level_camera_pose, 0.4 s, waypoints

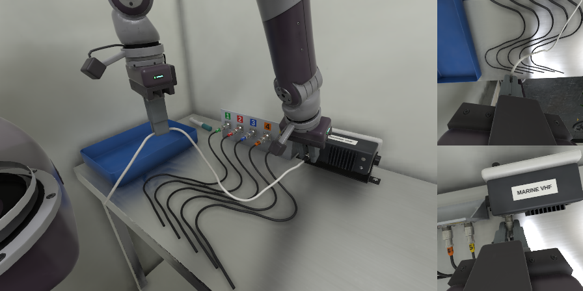R 203 315 480, 32 89 33, 76 -3 -65, 17. L -130 190 417, 1 100 0, 58 0 -82, 4. Base. Camera 373, -3 50 87, 100 6 0
R551579370532589533576497435017 L468548354501600500558500418004 B500500500

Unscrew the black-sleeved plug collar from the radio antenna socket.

R549579370572569498559437450000 L468548354500600500558500418000
